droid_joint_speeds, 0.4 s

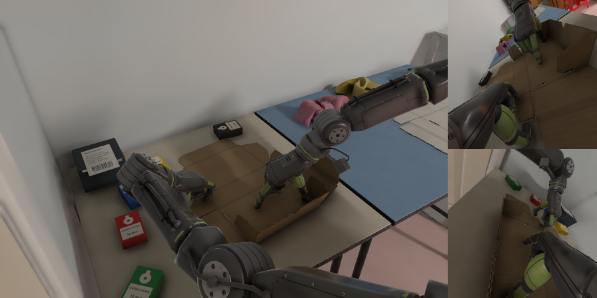R joints 96 13 -116 81 103 -28 -5, 517 67 12, 2 2 -100, 39 92 2, 75, tips 15 -17 121, 16 103 124, 6 44 74, -10 40 66, -21 39 60. L joints 64 23 -28 35 77 -87 -80, 618 243 2, 2 -9 -100, -23 97 -9, 31, tips 15 -15 109, 16 -79 110, 6 -44 74, -10 -40 66, -21 -39 60. Torso joints 285. Base. Camera 71 495 616, 69 -42 -59, -54 -84 -3

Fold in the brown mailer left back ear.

[0.00, 0.00, 0.00, 0.00, 0.00, 0.00, 0.00, 0.37, 0.000, 0.000, 0.000, 0.000, 0.000, 0.000, 0.000, 0.000, 0.000, 0.000, 0.000, 0.000, 0.000, 0.000, 0.000, -0.01, 0.00, 0.00, 0.00, 0.00, 0.01, 0.00, 0.67, 0.000, 0.005, -0.003, 0.000, -0.004, -0.005, -0.002, 0.000, 0.003, 0.000, 0.000, 0.000, 0.000, 0.000, 0.000, 0.000, 0.000, 0.000, 0.000]
